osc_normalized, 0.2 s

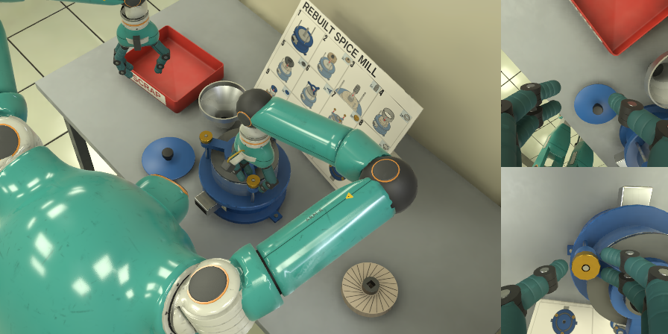R 366 -57 171, 0 0 -100, 12 99 0, 33, tips 0 -26 146, 12 24 147, -12 25 147. L 441 317 203, 0 1 -100, 66 -76 -1, 48, tips 0 33 146, 12 -32 146, -12 -32 146. Base. Camera -293 -529 1382, 46 34 -82, 60 -80 1

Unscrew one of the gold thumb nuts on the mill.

[-0.004, 0.003, -0.002, 0.001, -0.001, -0.652, 0.48, 0.000, 0.000, 0.000, 0.000, 0.000, 0.000, 0.000, 0.000, 0.000, 0.000, 0.000, 0.000, 0.000, 0.000, 0.000, 0.23, 0.000, 0.000, 0.000, 0.000, 0.000, 0.000, 0.000, 0.000, 0.000, 0.000, 0.000, 0.000]
